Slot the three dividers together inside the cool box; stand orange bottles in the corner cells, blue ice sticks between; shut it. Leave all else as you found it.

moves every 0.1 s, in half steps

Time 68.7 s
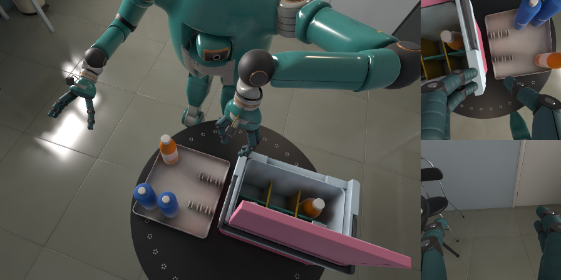C563 R384686365471534411405500531126t500425646i512574647m488574647e413682489 L515646325491597477416505554038t500528645i512473647m488473647e598592343

L390508560505516504500
L391514554506516502500
L394528547504514502500e397506472
L401542541503512503500
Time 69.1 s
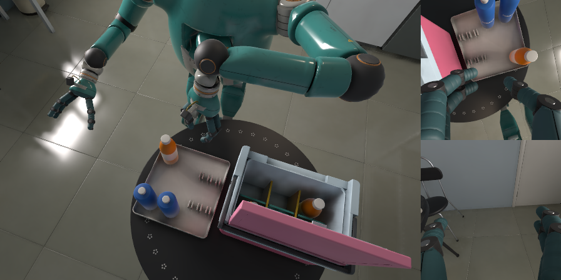C563 R384686365471534411405500531126t500425646i512574647m488574647e413682489 L491650338487597481422502563038t500528645i512473647m488473647e575593336

L408552533503510503500
L416560525503508503500
L420560521501508503500
L430556516502508501500
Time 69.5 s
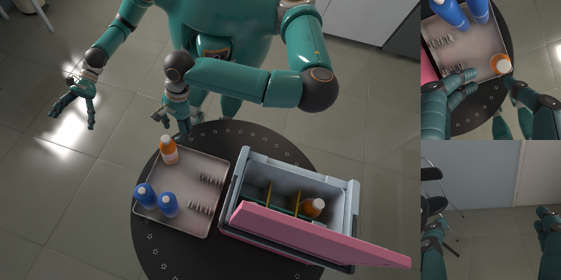C563 R384686365471534411405500531126t500425646i512574647m488574647e413682489 L473663343485598484427500568038t500528645i512473647m488473647e556600333

L449542513
L466528508499502502500
L484512502499502502500
hold
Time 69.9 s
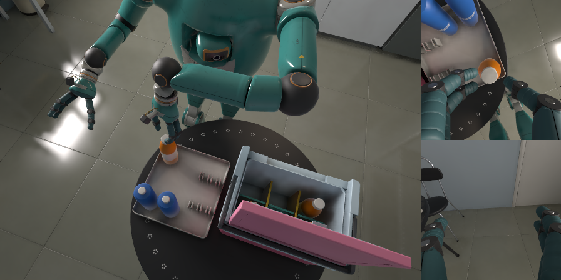C563 R384686365471534411405500531126t500425646i512574647m488574647e413682489 L467668345484598485428499569038t500528645i512473647m488473647e548605334

L500500500
hold
L500502500t500502500i500498500m500498500
L500512500
L502526501
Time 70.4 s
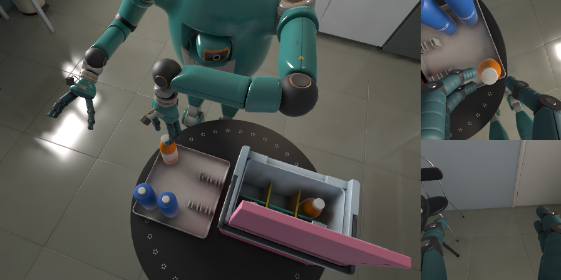C563 R384686365471534411405500531126t500425646i512574647m488574647e413682489 L467670345484598485428499569041t500529645i512471647m488472647e548605334

L502532501
L501534498
L499530497
L500526500
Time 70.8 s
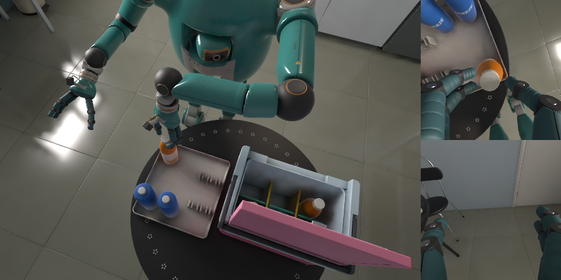C563 R384686365471534411405500531126t500425646i512574647m488574647e413682489 L467677345484598485428499569042t500530645i512471647m488471647e547610334

L500516500
L500506500502500501500
hold
hold
L500498500t500496500i500505500m500505500
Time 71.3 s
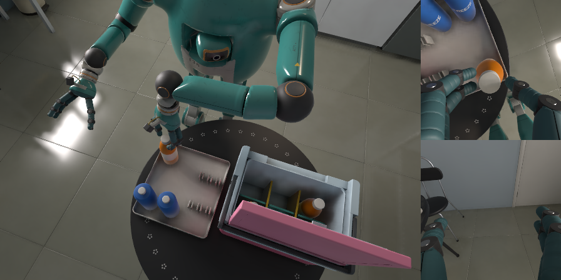C563 R384686365471534411405500531126t500425646i512574647m488574647e413682489 L467679345484598485428498569042t500530645i512471647m488471647e547611334

Lt500495500i500506500m500506500
Lt500495500i500506500m500506500
Lt500495500i500506500m500506500
Lt500495500i500506500m500506500
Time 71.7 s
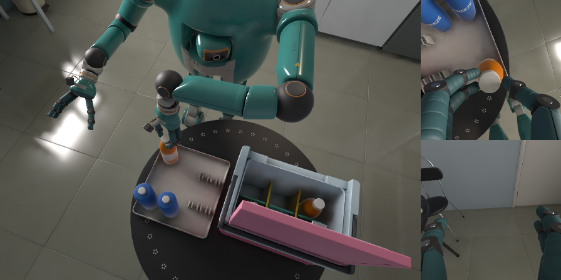C563 R384686365471534411405500531126t500425646i512574647m488574647e413682489 L467678345484598485428498569029t500524645i512477647m488478647e547611333

Lt500495500i500506500m500506500
Lt500495500i500503499m500506499
Lt500493498i500506498m500506498
Lt500485494i500512495m500512495
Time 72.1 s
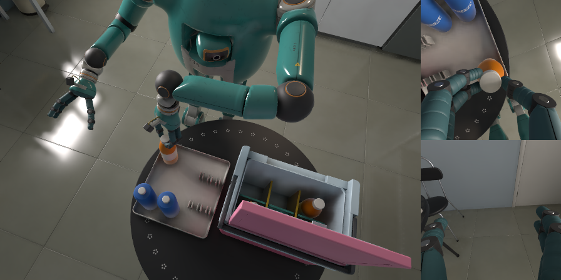C563 R384686365471534411405500531126t500425646i512574647m488574647e413682489 L467678345484598485428498569024t500521646i512480647m488481647e547611333

Lt500479490i500518493m500517493
L500496500
L500480500t500479491m500517494
L500456500
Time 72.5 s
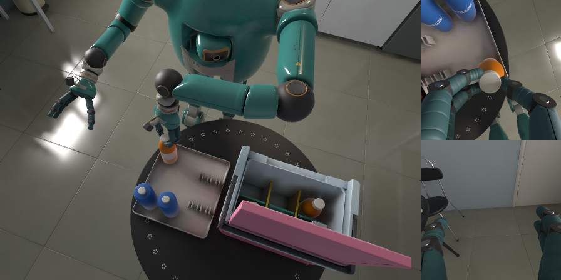C563 R384686365471534411405500531126t500425646i512574647m488574647e413682489 L467676345484598486428498569021t500520645i512481646m488482647e548610333

L503428499
L510408496e514442504
L527396487501502498500e531436504
L543392479e550442506
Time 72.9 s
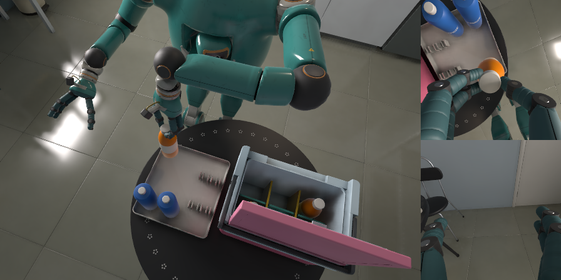C563 R384686365471534411405500531126t500425646i512574647m488574647e413682489 L471656343484598486429499570021t500520645i512481646m488482647e551599334

L558390475501502498500e562446508
L566392471501504498500e567450511
L568394468e566458513
L568394466503504499500e562458517
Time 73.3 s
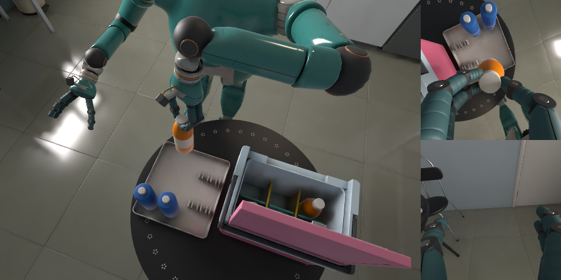C563 R384686365471534411405500531126t500425646i512574647m488574647e413682489 L485632336484598486430499572021t500520645i512481646m488482647e566589336

L573398465
L581408462501504498500
L592424456501506498500
L601440449501508498500
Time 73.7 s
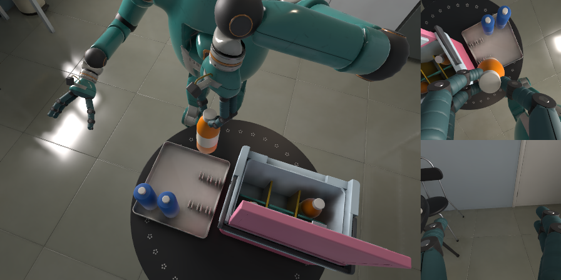C563 R384686365471534411405500531126t500425646i512574647m488574647e413682489 L504614327484598488433498575021t500520645i512481646m488482647e581582341

L610464444501510498500
L615482444500510500500
L615496442500510500500e578514531
L610506444499510497500e569512533
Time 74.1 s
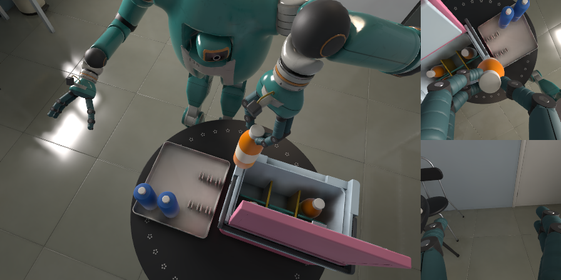C563 R384686365471534411405500531126t500425646i512574647m488574647e413682489 L529610313483598489439498580021t500520645i512481646m488482647e598585346

L590528455499508497500e558518528
L563548468500506500500
L534548482500504500500
L511536494
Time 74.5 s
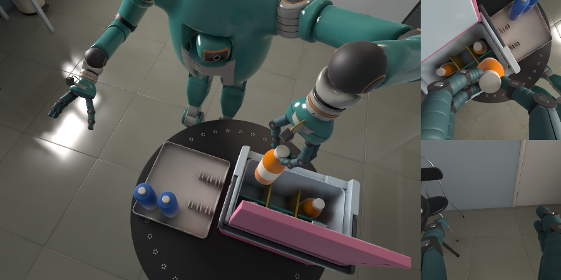C563 R385686365471534411405500531126t500425646i512574647m488574647e413682489 L541620307483598490443499582021t500520645i512481646m488482647e609589351

L500520500
hold
hold
L499518502
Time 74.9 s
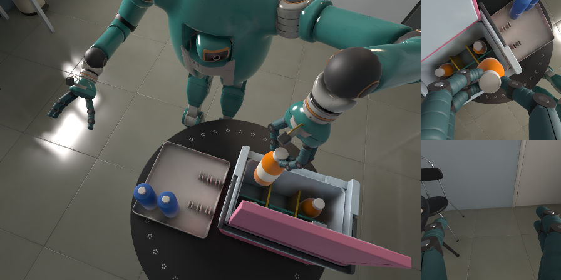C563 R384686365471534411405500531126t500425646i512574647m488574647e413682489 L540622307483598489443499582021t500520645i512481646m488482647e609590351

L499540502
L502566501498500499500
L502584501
L499598502498500499500
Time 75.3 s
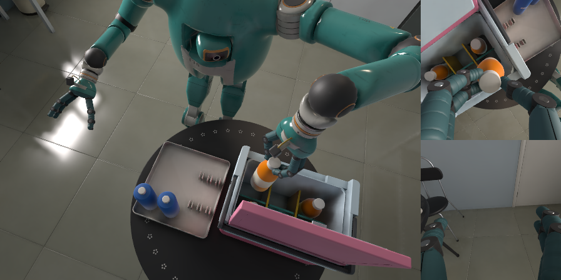C563 R384686365471534411405500531126t500425646i512574647m488574647e413682489 L541638307484598489443500582021t500520645i512481646m488482647e612595352

L500600500e512524503
L502596496e508522501
L502590496
L502586496
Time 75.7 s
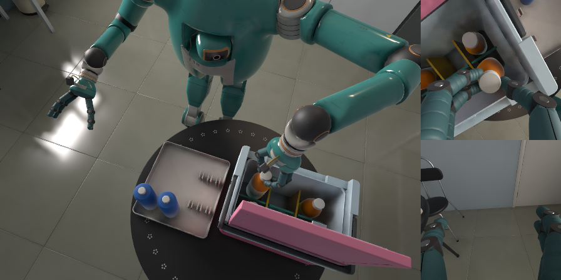C563 R384686365471534411405500531126t500425646i512574647m488574647e413682489 L541660307484598488442500582021t500520645i512481646m488482647e614600352

L503580497
L501556498
L500536500
L500526500
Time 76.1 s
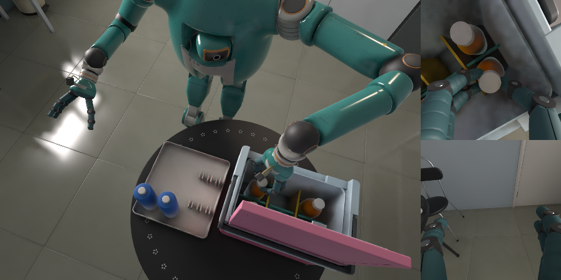C563 R384686365471534411405500531126t500425646i512574647m488574647e413682489 L541672306484598488442500582021t500520645i512481646m488482647e614606351

L500520500
L500510500
hold
hold
L500502500500502500500t500489496i500509497m500509497
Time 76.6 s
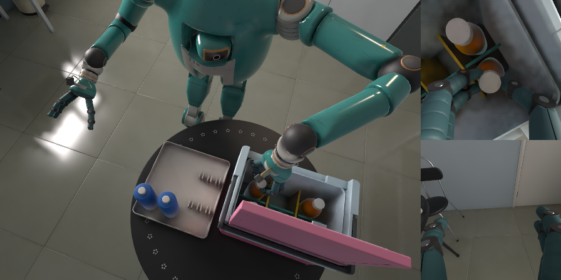C563 R384686365471534411405500531126t500425646i512574647m488574647e413682489 L541674306484598488442500582021t500520645i512481646m488482647e614607351

L500498500500504500500t500499500i500501500m500501500
L500482500t500501500i500499500m500499500
L498460499t500502500i500497500m500497500
L493428495497498501500t500503500i500496500m500496500
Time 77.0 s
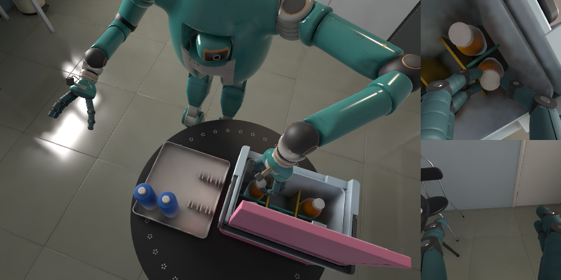C563 R384686365471534411405500531126t500425646i512574647m488574647e413682489 L541670306483598488444500583025t500522645i512480647m488480647e614606351

L482406490495498502500t500508500i500492500m500491500
L458400487493498506500t500516500i500485500m500484500e479466489
L428406485492498510500t500519500i500481500m500481500
L398442490489498511500m500486499
